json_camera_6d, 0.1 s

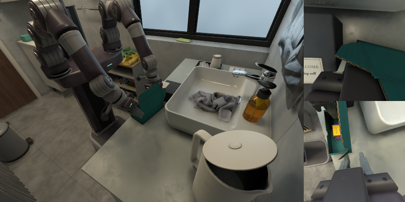R -66 57 651, 46 50 73, 75 22 -62, 32. L 28 -8 825, 18 81 56, -63 53 -56, 10. Base. Camera 559, -7 -76 -64
{"right": {"position": [-0.066, 0.057, 0.651], "rotation": [0.474, -0.839, 0.268, 0.748, 0.224, -0.624], "gripper": 0.032}, "left": {"position": [0.028, -0.008, 0.825], "rotation": [0.751, 0.252, -0.611, -0.634, 0.533, -0.560], "gripper": 0.010}, "base": [0.000, 0.000, 0.000]}

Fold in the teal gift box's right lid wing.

{"right": {"position": [-0.055, 0.044, 0.667], "rotation": [0.473, -0.840, 0.267, 0.750, 0.224, -0.622], "gripper": 0.032}, "left": {"position": [0.028, -0.008, 0.824], "rotation": [0.752, 0.250, -0.610, -0.632, 0.534, -0.561], "gripper": 0.008}, "base": [0.000, 0.000, 0.000]}
